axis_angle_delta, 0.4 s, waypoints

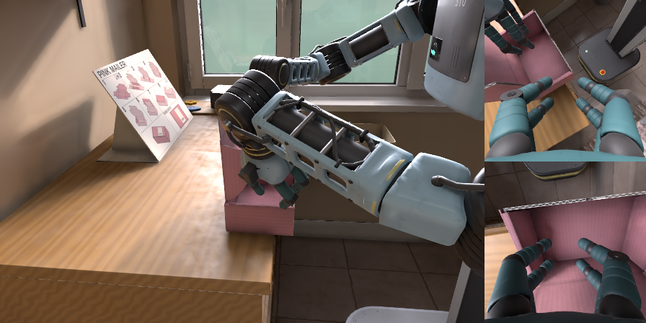R 453 -37 810, 5 6 -100, 13 99 6, 37, tips 18 -27 131, 19 27 132, -19 26 131, -19 -26 131. L 416 154 867, -15 -53 -83, -83 52 -18, 36, tips 18 26 131, 19 -26 131, -19 -26 131, -19 25 131. Base. Camera 397 731 1181, 13 -90 -41, -99 -13 -3

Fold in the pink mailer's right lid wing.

right position: -2.3 -8.0 5.1; rotation: 0.42 0.41 -0.81 36.8; gripper: 3.6; thumb: 0.0 0.0 0.0; index: 0.0 0.0 0.0; middle: 0.0 0.0 0.0; ring: 0.0 0.0 0.0
left position: -1.6 -4.8 -2.2; rotation: 0.41 -0.43 -0.81 37.6; thumb: 0.0 0.1 0.0; index: 0.0 0.0 -0.1; middle: 0.0 0.0 -0.1; ring: 0.0 0.0 0.0
base: 0.0 0.0 0.0
